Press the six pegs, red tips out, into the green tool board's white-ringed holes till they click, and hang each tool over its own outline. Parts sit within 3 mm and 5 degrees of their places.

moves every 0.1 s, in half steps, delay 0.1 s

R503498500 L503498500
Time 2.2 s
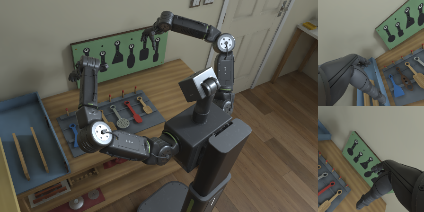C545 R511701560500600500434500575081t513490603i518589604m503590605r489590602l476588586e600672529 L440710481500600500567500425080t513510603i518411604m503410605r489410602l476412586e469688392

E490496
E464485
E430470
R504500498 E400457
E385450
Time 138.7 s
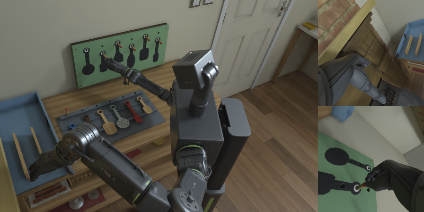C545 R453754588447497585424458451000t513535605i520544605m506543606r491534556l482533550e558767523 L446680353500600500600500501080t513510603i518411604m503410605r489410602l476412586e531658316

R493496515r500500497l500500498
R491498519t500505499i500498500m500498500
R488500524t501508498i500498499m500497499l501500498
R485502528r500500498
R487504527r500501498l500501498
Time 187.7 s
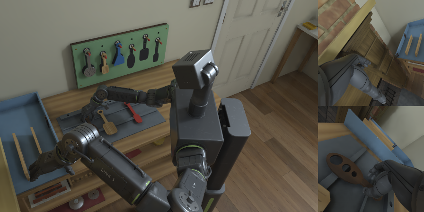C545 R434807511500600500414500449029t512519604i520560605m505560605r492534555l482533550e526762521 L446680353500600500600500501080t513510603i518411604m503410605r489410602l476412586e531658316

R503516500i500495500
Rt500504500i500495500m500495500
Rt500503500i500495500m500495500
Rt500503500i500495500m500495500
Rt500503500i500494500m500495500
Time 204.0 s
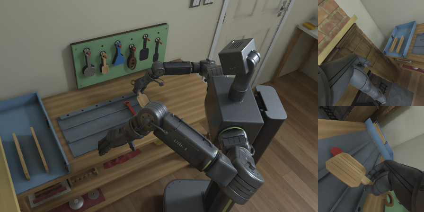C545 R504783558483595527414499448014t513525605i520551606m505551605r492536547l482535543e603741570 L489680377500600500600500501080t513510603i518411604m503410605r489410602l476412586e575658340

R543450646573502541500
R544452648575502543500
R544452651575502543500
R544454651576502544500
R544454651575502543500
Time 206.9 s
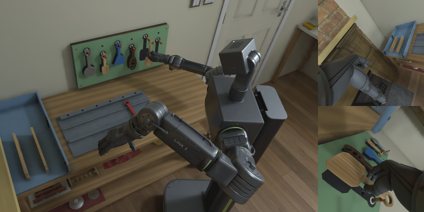C545 R517761626449500586414500449013t513526604i520551606m505552605r491536547l482535543e623746562 L489680377500600500600500501080t513510603i518411604m503410605r489410602l476412586e575658340

R473492541
R474494543t500512496m500496499
R478496538
R486500525
R494504512
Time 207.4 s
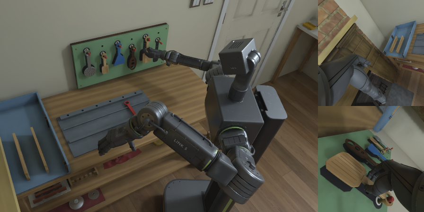C545 R512760633448503585415501448013t512526604i520551606m505552605r491536547l482535543e615739569 L489680377500600500600500501080t513510603i518411604m503410605r489410602l476412586e575658340

R500506503
R502504499
R502502499
hold
hold
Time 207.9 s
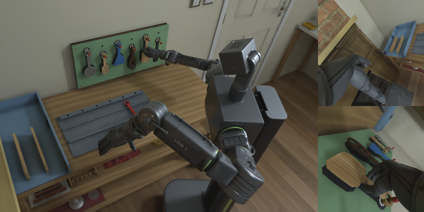C545 R511761635448503586414501448014t512526604i520551606m505552605r491536547l482535543e613739569 L489680377500600500600500501080t513510603i518411604m503410605r489410602l476412586e575658340

hold
R504498499
R506496501t502509498i499494498m500496499
Rt500503499i500498499m500499499
Rt500499500i500501500m500501500
Rt500499500i500502500
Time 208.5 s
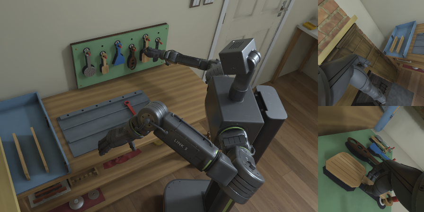C545 R511761635448503586414501448014t512525604i520551606m505552605r491536547l482535543e613739569 L489680377500600500600500501080t513510603i518411604m503410605r489410602l476412586e575658340

Rt500499500i500502500m500502500
R503498498t500498500i500503500m500503500
Rt500494500i500507500m500506500r500499501l500500501
Rt500495500m500506500l500499503
Rr500498505
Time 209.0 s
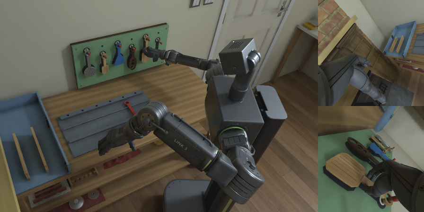C545 R511761635448503586414501448022t512522604i521556606m505556605r491536547l482535543e613739569 L489680377500600500600500501080t513510603i518411604m503410605r489410602l476412586e575658340

Rr500499503l501499505
Ri499500500r500499503l500500503
Rr500500504
Rl500500501
Rr500500503
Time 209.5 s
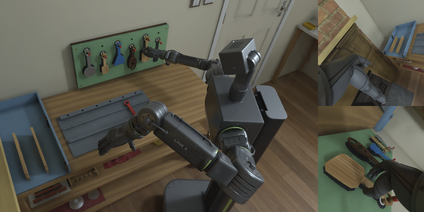C545 R511761635448503586414501448029t512518604i520560606m505560605r491534552l481534548e613739569 L489680377500600500600500501080t513510603i518411604m503410605r489410602l476412586e575658340

Rl501500501
Rr500500501
hold
Rl500499501
hold
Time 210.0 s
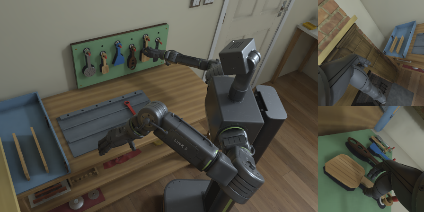C545 R511761635448503586414501448029t512518604i520560606m505560605r491534555l482534549e613739569 L489680377500600500600500501080t513510603i518411604m503410605r489410602l476412586e575658340

hold
hold
hold
hold
hold
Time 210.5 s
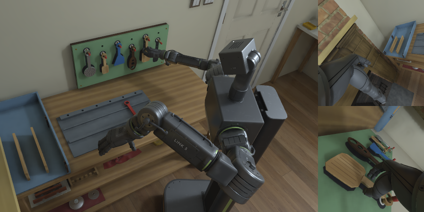C545 R511761635448503586414501448029t512518604i520560606m505560605r491534555l482533550e613739569 L489680377500600500600500501080t513510603i518411604m503410605r489410602l476412586e575658340

hold
hold
R514498475498500501500
R529500447497500500500
R540506405491500494500
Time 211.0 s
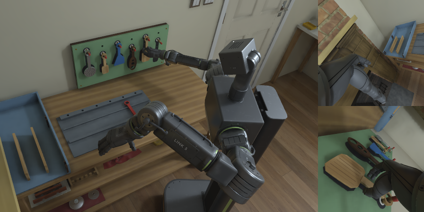C545 R512761635448503586414501448029t512518604i520560606m505560605r491534555l482533550e614739569 L489680377500600500600500501080t513510603i518411604m503410605r489410602l476412586e575658340

R543510374483500490500
R526520351467500482500
R503532343453500472500e540516469
R477544344440500464500e503508493
R461552346432498460500e470502514
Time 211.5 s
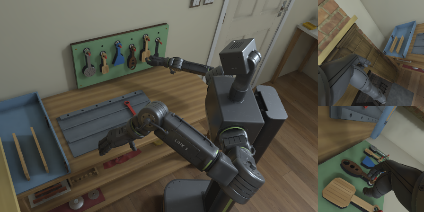C545 R518765610450521584414501449029t512518604i520560606m505560605r491534555l482533550e628745560 L489680376500600500600500502080t513510603i518411604m503410605r489410602l476412586e575658340

R454556349428498458500
R452558350427498456500
R450558351426498455500
R450558351426498455500
R450560354426500455500
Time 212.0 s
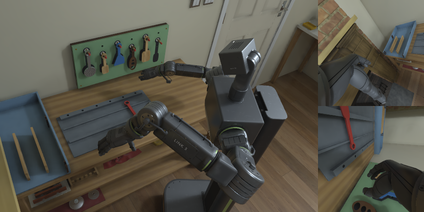C545 R509778579463571561414500448029t512518604i520560606m505560605r491534555l482533550e618746564 L489680377500600500600500502080t513510603i518411604m503410605r489410602l476412586e575658340

R449560357426500455500e385508511
R451558363427500456500e385526491
R453556372432500460500e394542472
R463550401446498470500
R477544433463498480500
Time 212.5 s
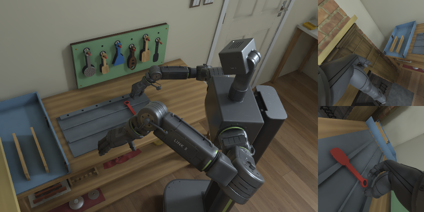C545 R499792549491598517414501449029t512518604i520560606m505560605r491534555l482533550e595749566 L489680377500600500600500501080t513510603i518411604m503410605r489410602l476412586e575658340

R489532464480500490500
R496520481
hold
hold
hold
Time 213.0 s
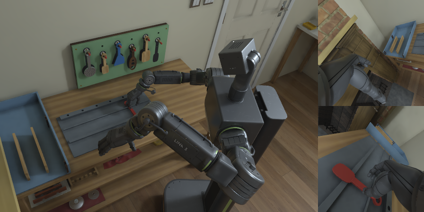C545 R496798539500600501414500448029t512518604i520560606m505560605r491534555l482533550e588753561 L489680376500600500600500501080t513510603i518411604m503410605r489410602l476412586e575658340

hold
hold
R500514500
R500528500
R500542500
R500548500
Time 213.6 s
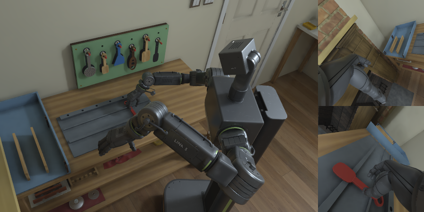C545 R496801539500600500414500448029t512518604i520560606m505560605r491534555l482533550e588754561 L489680376500600500600500501080t513510603i518411604m503410605r489410602l476412586e575658340

R500546500499500498500
R502540499t500503500i500496500m500497500
R502528499t500505500i500494500m500495500
Ri500494500m500495500
Rt500504500i500494500m500495500
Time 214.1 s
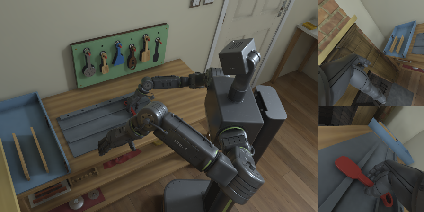C545 R496810539501600500414501448022t512521604i520556606m505557605r491534555l482533550e588757558 L489680376500600500600500501080t513510603i518411604m503410605r489410602l476412586e575658340

Rt500504500i500494500m500495500
Rt500504500i500494500m500495500
Rt500499500i500499499m500495500
Rt500501500i500498499m500499500
Rt501507498i500495498m500498498
Rt501513497i499493499m500497498r500500498l501500498
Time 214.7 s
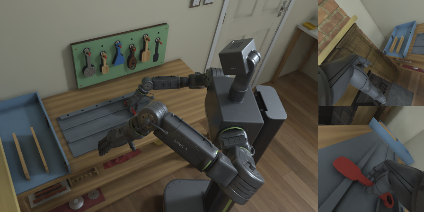C545 R496810539501600500414500448016t512522605i520551605m505551606r491534555l482533550e587757558 L489680376500600500600500501080t513510603i518411604m503410605r489410602l476412586e575658340

R501496502t502515496i499492498m500495498
R501472502r500500497
R505442507502502503500l501500498
R515406524510510507500m499494497r500500498
R529386548519518513500r500500498l501500498
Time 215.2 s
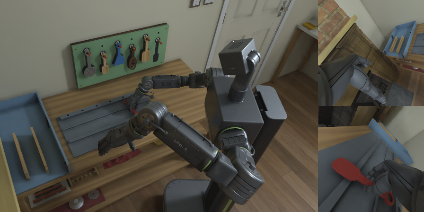C545 R495807539500600500414500449013t512524605i521550606m506551605r491534553l482533548e588756559 L489680376500600500600500501080t513510603i518411604m503410605r489410602l476412586e575658340

R547394580532528524500e582454540
R560418607542536534500m500495498r500500498l500500498e610472517
R570444629550538543500e629496489
R577462642555534546500e636512464
R581470651558526547500r500501498l500501499e632518447
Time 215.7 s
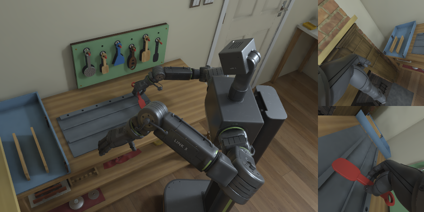C545 R504788556485596523406493465013t512524605i521550606m506551605r492534550l482533545e605749565 L489680377500600500600500501080t513510603i518411604m503410605r489410602l476412586e575658340

R583476654560520546500e620516441
R584478656562512542500
R584480656564506538500
R584482656569498532500r500501499l500501499
R584482656573494526500
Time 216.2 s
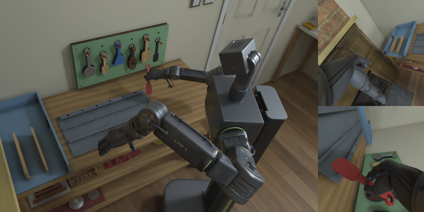C545 R518781588462570560408475471013t512524605i521550606m506551605r492535548l482534544e629750556 L489680376500600500600500501080t513510603i518411604m503410605r489410602l476412586e575658340

R583484654577490519500
R582484653580490512500
R577484646580490505500
R569486635576492500500
R548488608561496496500
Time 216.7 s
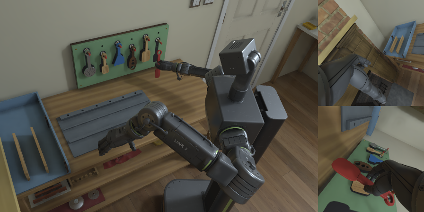C545 R534776621450525583413483453013t512524605i521550606m506551605r492535548l482535543e634745556 L489680377500600500600500501080t513510603i518411604m503410605r489410602l476412586e575658340

R525492580542500497500
R510494549522502497500
R503496528
hold
hold
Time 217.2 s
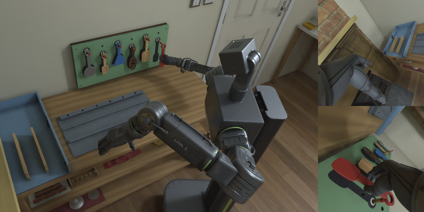C545 R540774638448501586414500448013t512524605i521550606m506551605r492535548l482535543e628745560 L489680377500600500600500501080t513510603i518411604m503410605r489410602l476412586e575658340

R503498500
Rt503514496i498492497r500501499
hold
hold
R492492503495498503500
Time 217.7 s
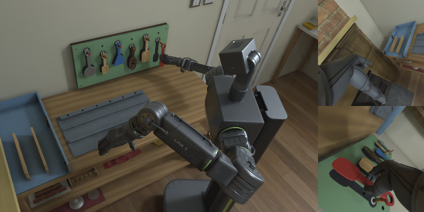C545 R540774638449501586414500449013t513524605i521550606m506551605r492536547l482535543e627745560 L489680377500600500600500501080t513510603i518411604m503410605r489410602l476412586e575658340

R483486510489494505500
R474486526487494507500
R470492541
R472496547
R474498543
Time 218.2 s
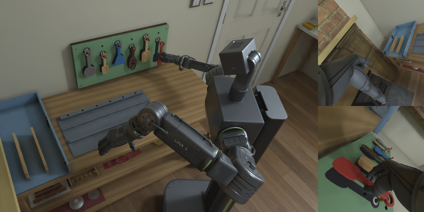C545 R536773642446504584416495446013t513524605i521550606m506551605r492536547l482535543e622743564 L489680377500600500600500501080t513510603i518411604m503410605r489410602l476412586e575658340

R484502529
R493504515
R499504506
R502504499
hold
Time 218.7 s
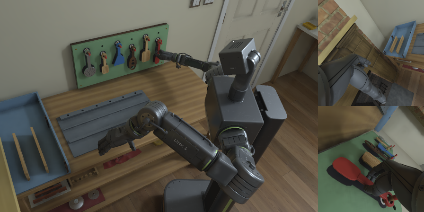C545 R532774648446504584416494446013t513524605i521550606m506551605r492536547l482535543e614742568 L489680377500600500600500501080t513510603i518411604m503410605r489410602l476412586e575658340

hold
hold
R500496497
R499496498t502510497i499494498m499497499
R499496498t501504499i500498499m500499499
Rt500499500i500501500m500501500
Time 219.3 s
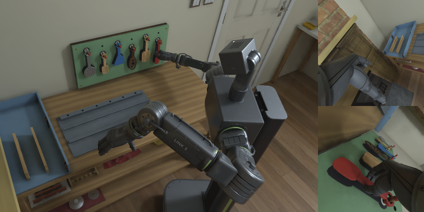C545 R532774648446505584416495447014t513524605i521550606m506551605r492536547l482535543e614742568 L489680377500600500600500501080t513510603i518411604m503410605r489410602l476412586e575658340

Rt500499500i500501500
Rt500498500i500502500m500502500
Rt500498500i500502500m500503500
Rt500495500i499507500m500506500r500499501l500500501
Ri499508500m500507500l500499503
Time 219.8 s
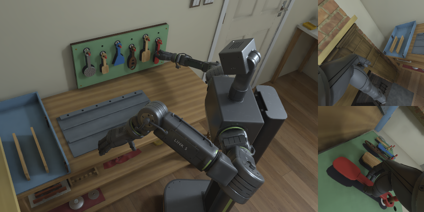C545 R532774648446505584416494447019t513522605i521552606m506553605r492536547l482535543e614742568 L489680377500600500600500501080t513510603i518411604m503410605r489410602l476412586e575658340

Rt500498500r500498505
Rr500499504l501499505
hold
R503498498r500500502l500499503
hold
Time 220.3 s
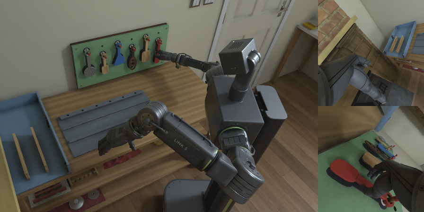C545 R532774648446504584416494447029t513518605i520560606m506560605r492534552l482533548e614742568 L489680377500600500600500501080t513510603i518411604m503410605r489410602l476412586e575658340

Rr500500502l500500501
hold
Rr500500502
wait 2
R512498479r500500501
R524498458
R544500427
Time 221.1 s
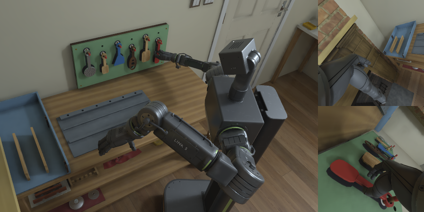C545 R532774647446505584416494447029t513518605i520560606m506560605r492534555l482533550e615742567 L489680377500600500600500501080t513510603i518411604m503410605r489410602l476412586e575658340

R559498404
R569496390
R569494390
R558494409
R541496434
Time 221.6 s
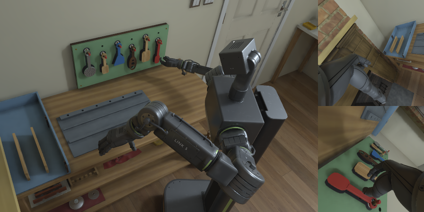C545 R543774629447505584415494447029t513518605i520560606m506560605r492534555l482533550e635745555 L489680377500600500600500501080t513510603i518411604m503410605r489410602l476412586e575658340

R525498460
R514500478
hold
hold
hold
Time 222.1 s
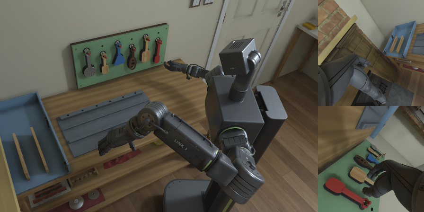C545 R548774620447505584416495447029t513518605i520560606m506560605r492534555l482533550e643746548 L489680377500600500600500501080t513510603i518411604m503410605r489410602l476412586e575658340

hold
hold
hold
hold
hold
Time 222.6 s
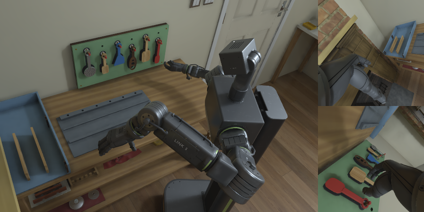C545 R548774620446504584416495447029t513518605i520560606m506560605r492534555l482533550e643746548 L489680377500600500600500501080t513510603i518411604m503410605r489410602l476412586e575658340

hold
R502498499
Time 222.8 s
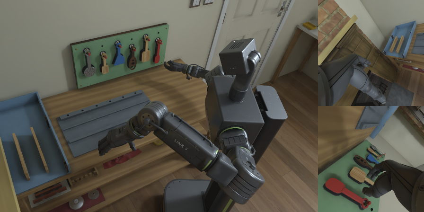C545 R548774620446504584416494447029t513518605i520560606m506560605r492534555l482533550e643746548 L489680377500600500600500501080t513510603i518411604m503410605r489410602l476412586e575658340

done
